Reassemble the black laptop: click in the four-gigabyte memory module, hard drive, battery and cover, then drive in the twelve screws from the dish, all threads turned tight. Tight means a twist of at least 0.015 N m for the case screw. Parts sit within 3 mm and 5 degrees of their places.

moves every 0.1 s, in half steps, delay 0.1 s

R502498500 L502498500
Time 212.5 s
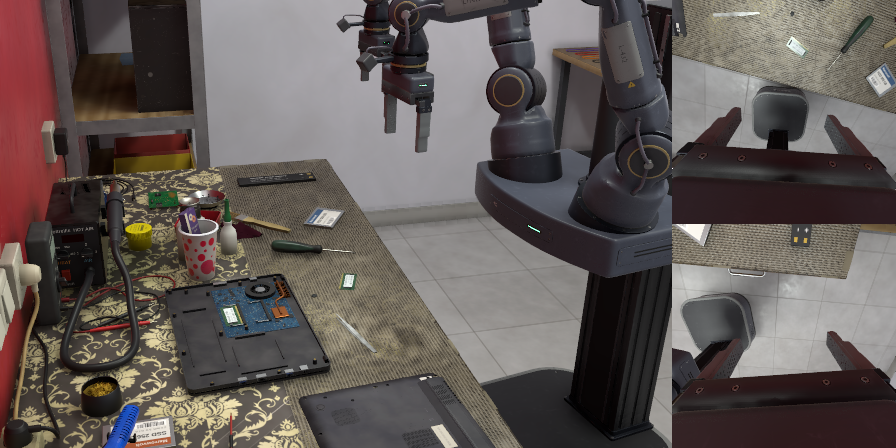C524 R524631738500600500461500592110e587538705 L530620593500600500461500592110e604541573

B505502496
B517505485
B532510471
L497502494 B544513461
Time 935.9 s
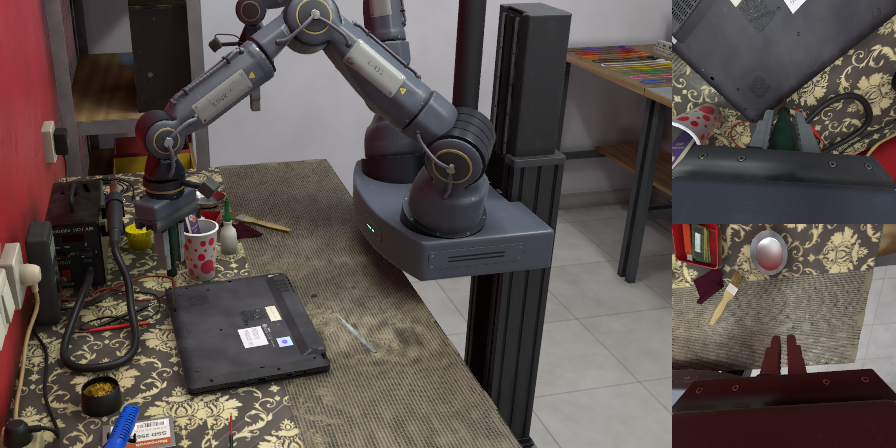C524 R452637704500600500477500597007e520538704 L428663555501600499436500423026e488563583

L500504498500614500500
L498504498502614500500
L500504498502612500500
L500504500502612500500
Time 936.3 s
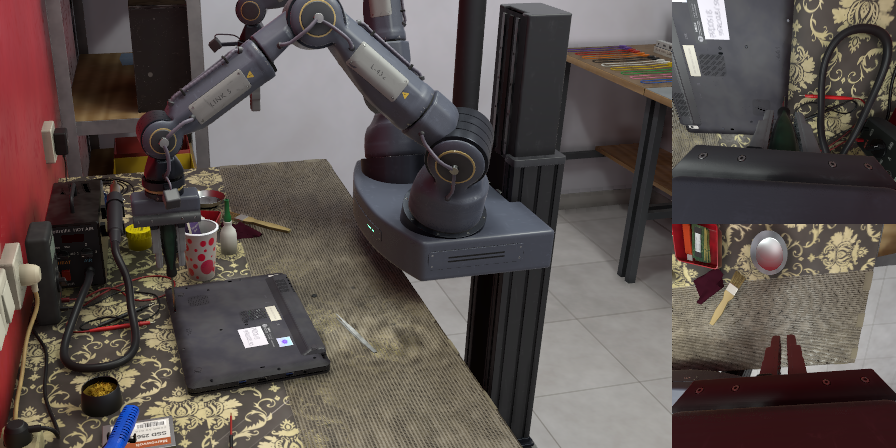C524 R452637704500600500477500597007e520538704 L427663554500600500400500495026e490562574

L500504502500614500500e503500467
L500504502502616500500
L500504502502614500500
L502504502502614500500
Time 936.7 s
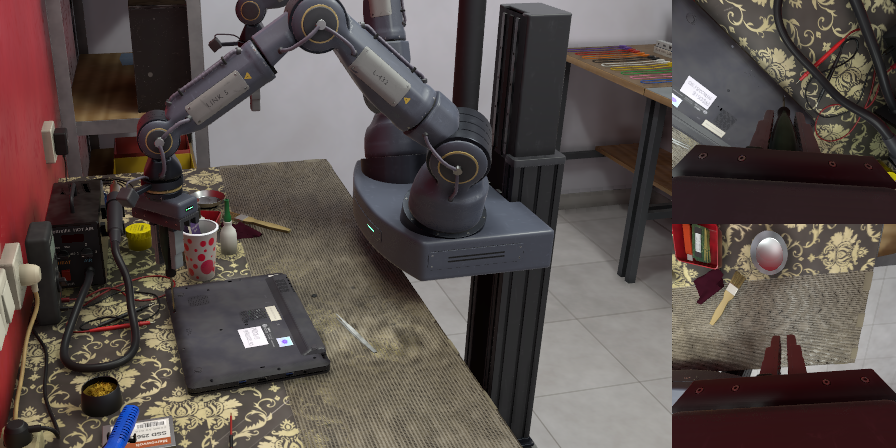C524 R452637704500600500477500597007e520538704 L427663555500600499429501571026e491561567

L502504502502614500500
L502504502502612500500
L503504504502614500500
L505504503502616500500
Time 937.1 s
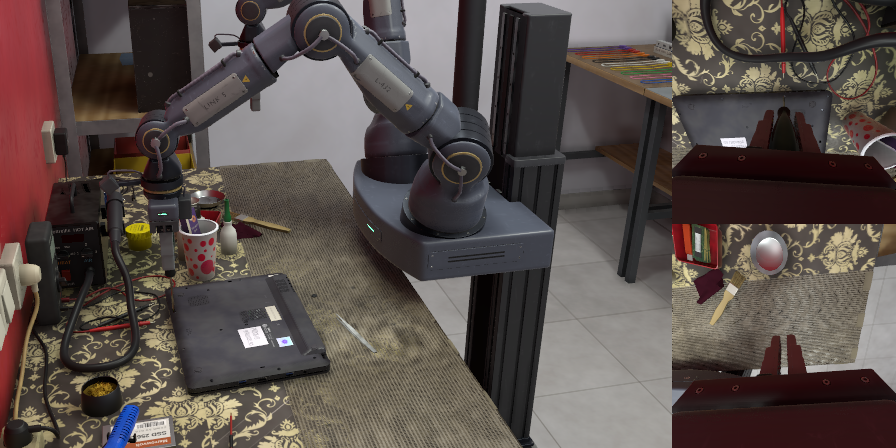C524 R452637704500600500477500597007e520538704 L426663555500600499504501600026e492562560

L505504503502614498500
L504504501502616498500
L504504501502614500500
L506504501502614500500
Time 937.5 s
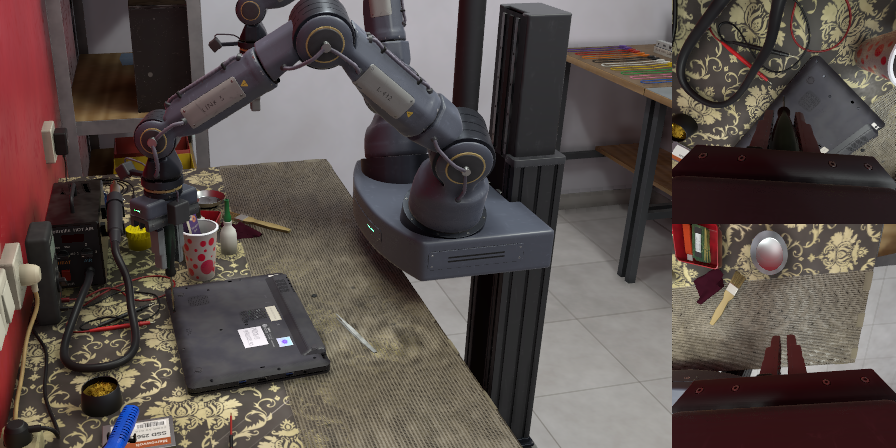C524 R452637704500600500477500597007e520538704 L427663556500600500577500563026e494563552

L506504501500612500500
L506504499500614500500
L506504499502614500500
L506504499502616498500
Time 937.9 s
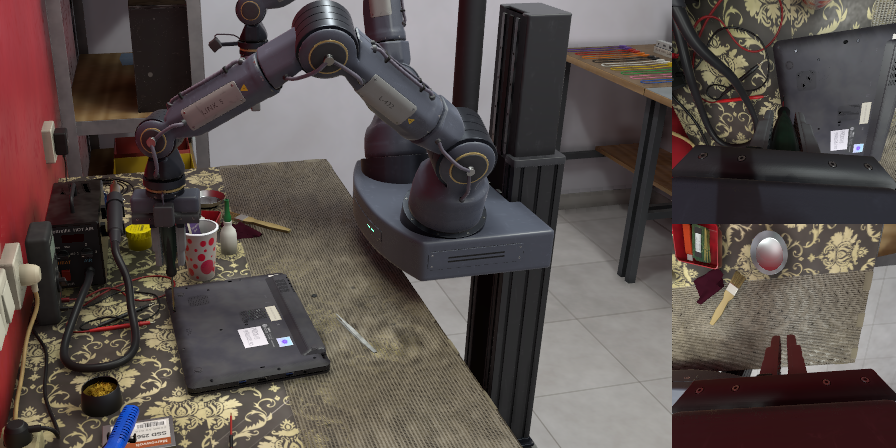C524 R452636704500600500477500597007e520538704 L427663556499600499600500497026e495565548

L506506499500612498500
L504506497500616500500
L504504497502606500500
L504504497502570500500
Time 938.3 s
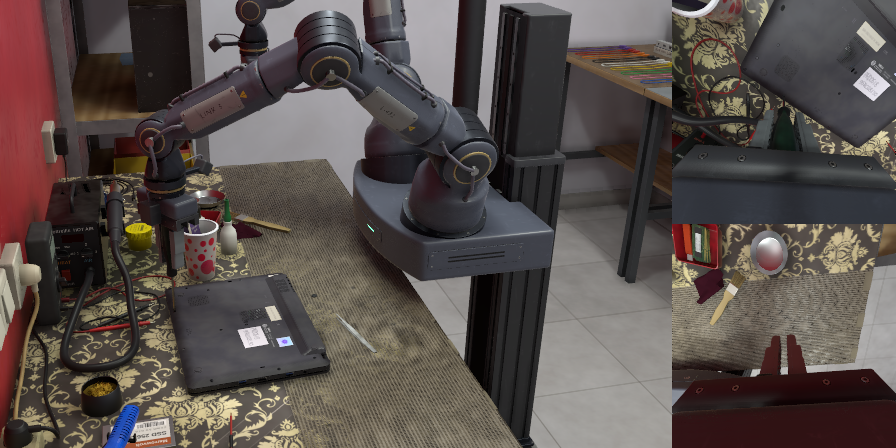C524 R452636704500600500477500597007e520538704 L428663555500600499565500424026e495568542

hold
L504504499500506500500
hold
hold
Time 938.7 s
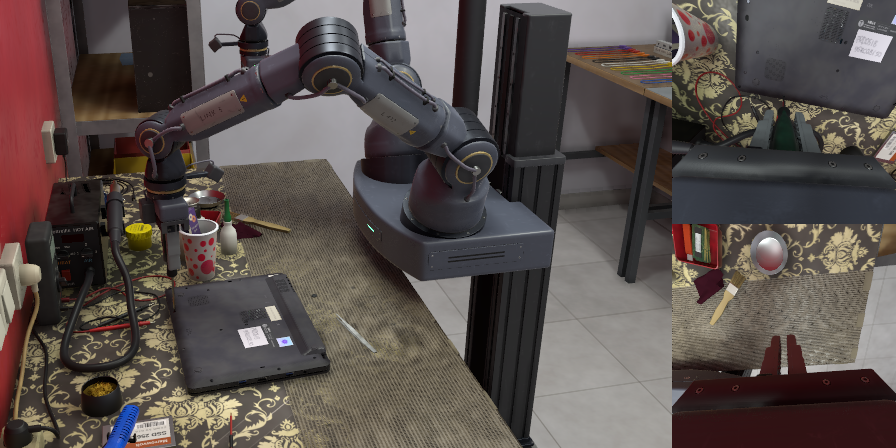C524 R452636704500600500477500597007e520538704 L428663555499600500540500408026e496569539

L502498500
L502494500500494500500
L502492502500456500500
L502494502500414500500
L500496502500392500500e493484534
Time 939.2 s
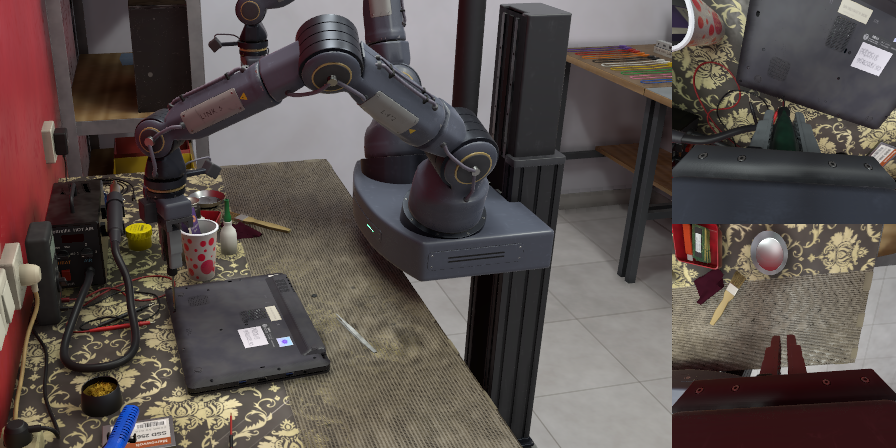C524 R452636704500600500477500597007e520538704 L428663555500600500559500419026e496568540

L498498500500388500500
L498498500500390500500
L500498500500390500500
L500498500500388500500
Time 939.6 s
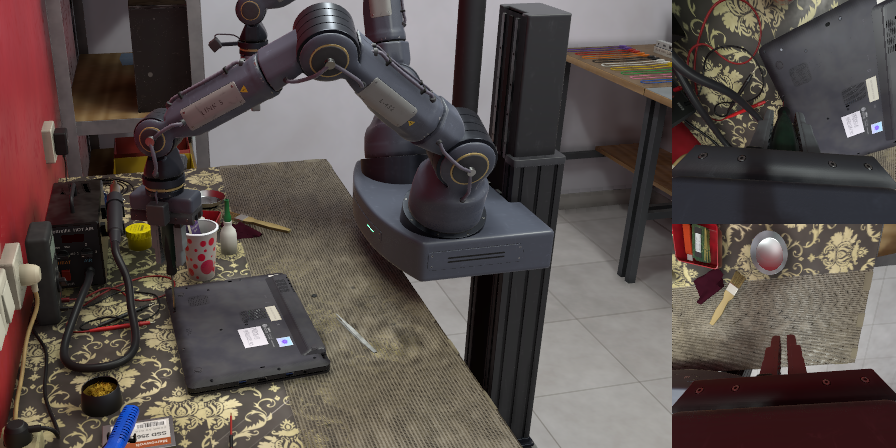C524 R452636704500600500477500597007e520538704 L427663556500600500600500498026e495565548

L500498500500386500500
L500498500500388500500
L500498498498388500500
L500498498498390500500
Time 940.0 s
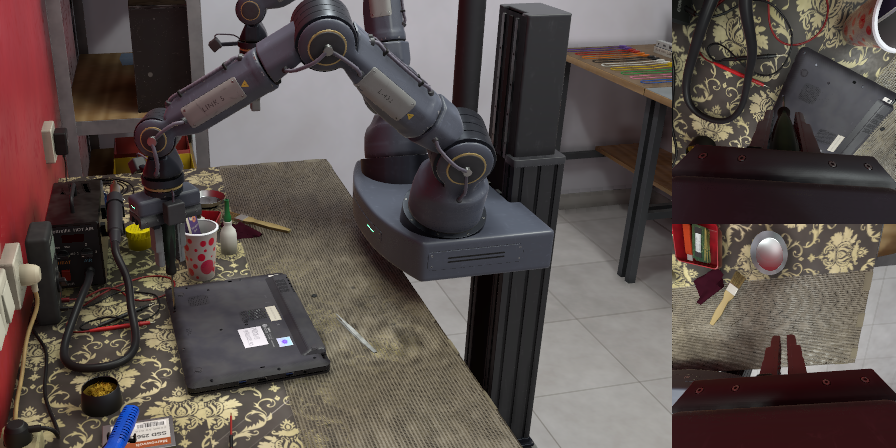C524 R452636704500600500477500597007e520538704 L427663555500600500568500573026e494563555

L500498498500388500500
L502498498500388500500
L504500497500388500500
L502498498500388502500
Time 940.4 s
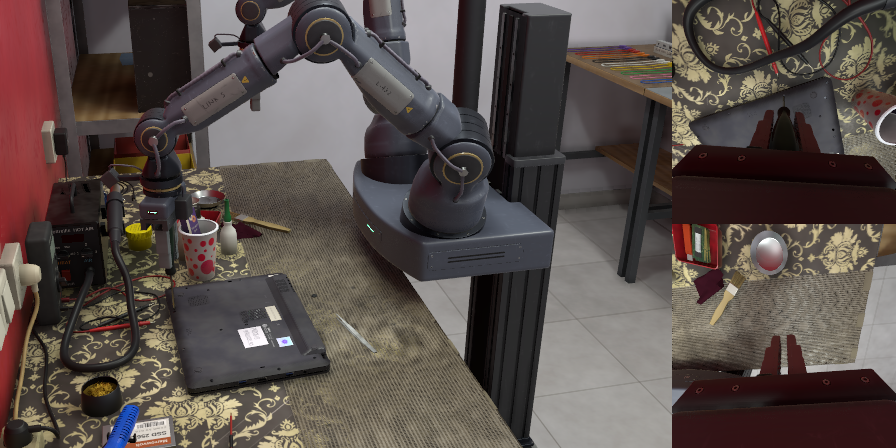C524 R452636704500600500477500597007e520538704 L427663555500600500491500600026e492561561

L502498498500390502500
L504498497500388500500
L504500497500390500500
L504498497500388500500
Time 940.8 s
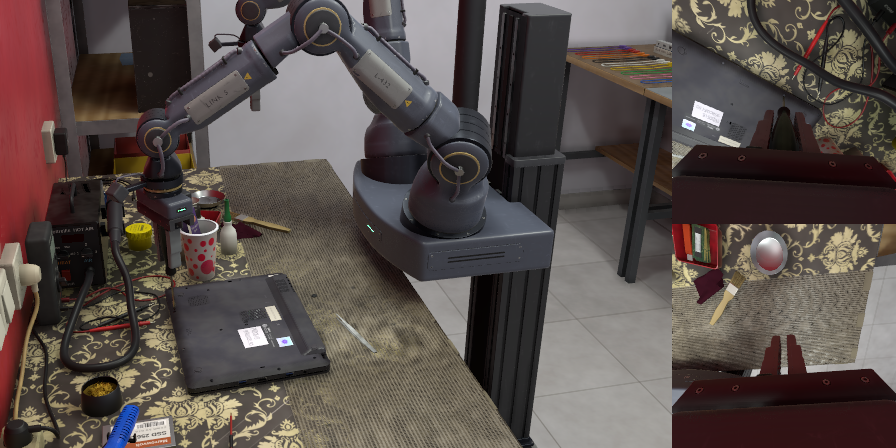C524 R452636704500600500477500597007e520538704 L427663555500600500420500560026e491561568

L504498499500390500500
L504498499500388500500
L506498499500392500500e491508542
L506498499500390500500
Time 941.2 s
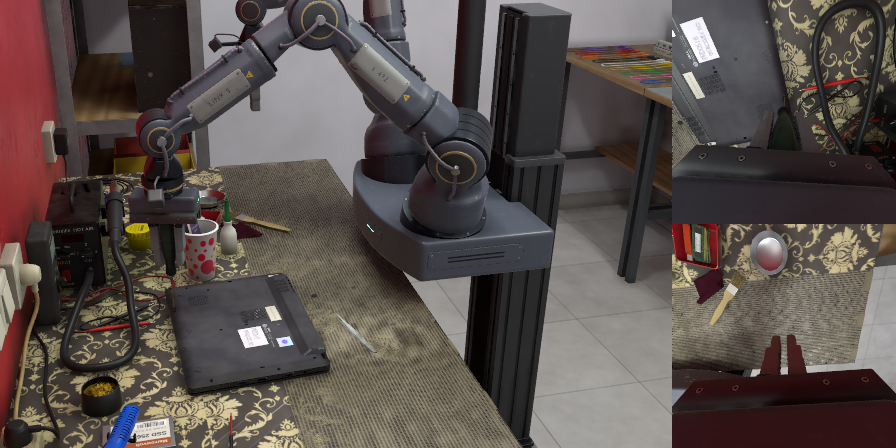C524 R452637704500600500477500597007e520538704 L427662554500600500402500482026e490562576

L504500501500388500500
L502498500498390500500
L504498501498390500500
L504498501500388502500
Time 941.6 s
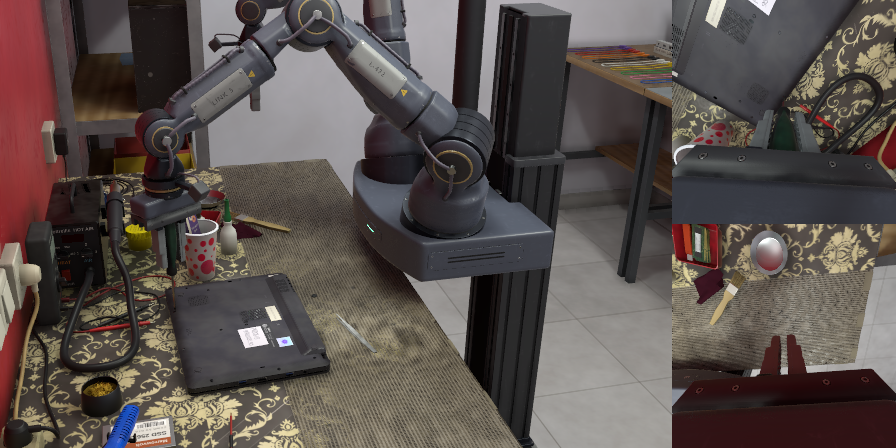C524 R452636704500600500477500597007e520538704 L428662555500600500447500415026e488564585

L504500501500396502500
L502504500500436500500
L502506500
L502506498500496500500
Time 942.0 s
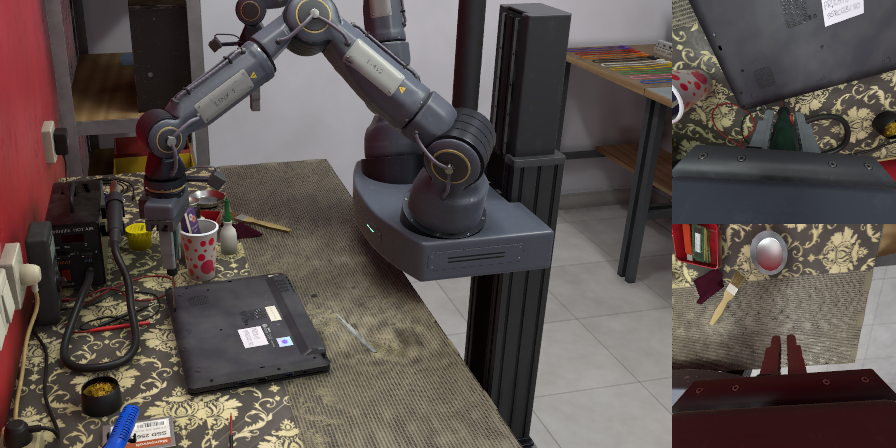C524 R452637704500600500477500597007e520538704 L428663555500600500494500400026e487566589

L502504500500508500500
L502504498500546500500
L502504498500588500500
L501504496500608500500
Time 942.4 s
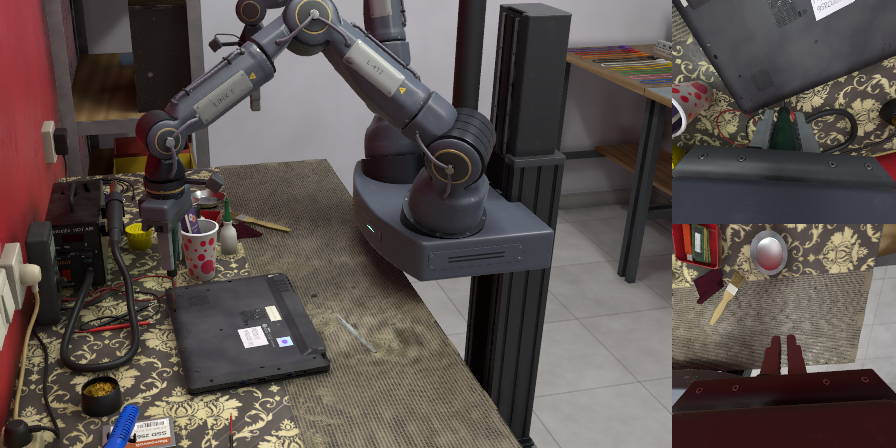C524 R452637704500600500477500597007e520538704 L428663555500600499463500407026e487565587

L501504496502614500500
L502504498502614500500
L500504498500614500500
L500504498500614500500
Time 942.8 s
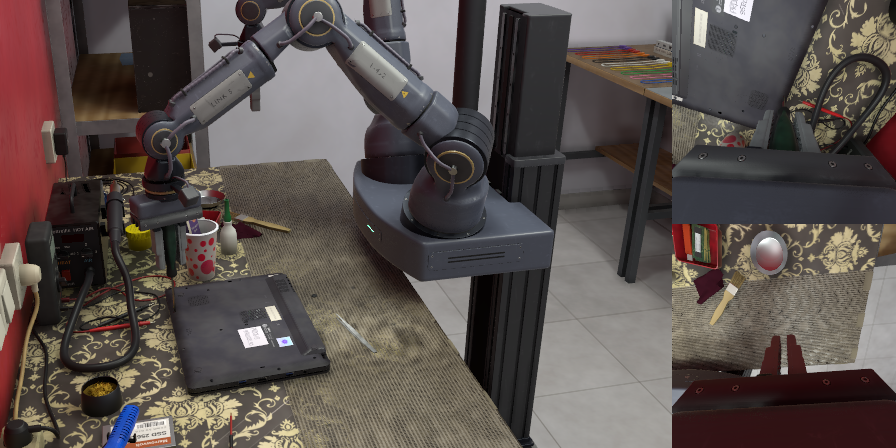C524 R452637704500600500477500597007e520538704 L427663555500600499407500464026e489562578

L500506498502614500500
L500506500502614500500
L500504500500614500500
L500504502502612500500
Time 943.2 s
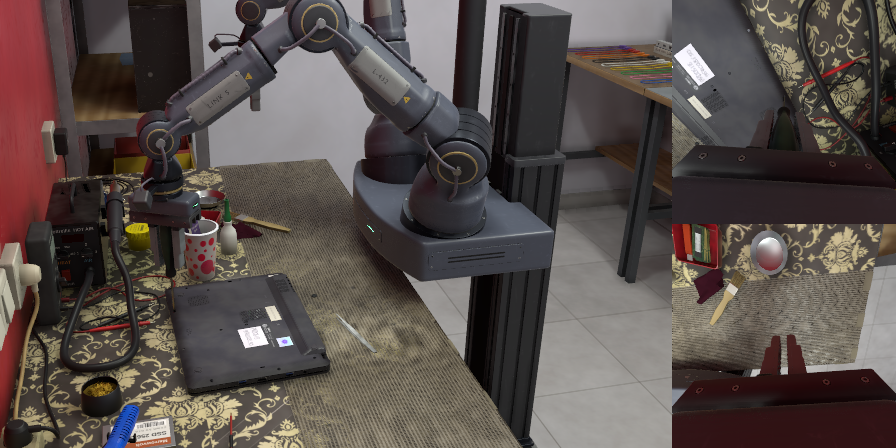C524 R452637704500600500477500597007e520538704 L427663555500600499411500545026e490562570

L502504502502616500500
L502504502502614500500
L502504502500614500500
L502506502500614500500e501506471
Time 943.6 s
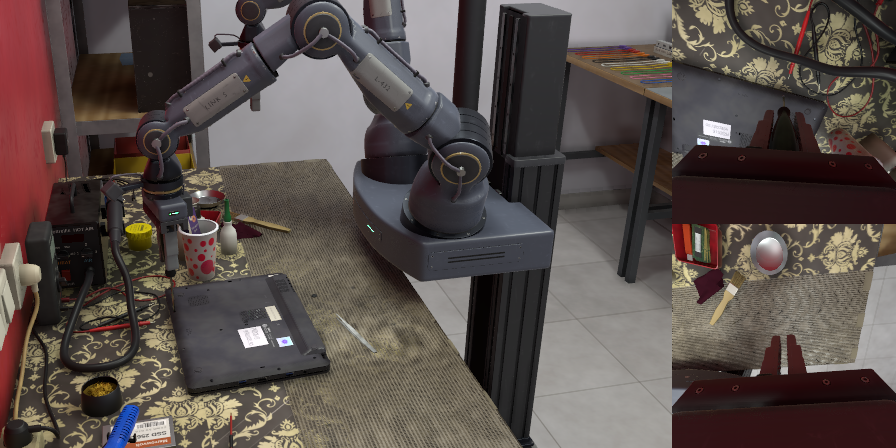C524 R452637704500600500477500597007e520538704 L426663555500600499473500596026e492562562

L502506502500614500500
L504506501502614500500
L504506501502616500500
L504506501500612500500
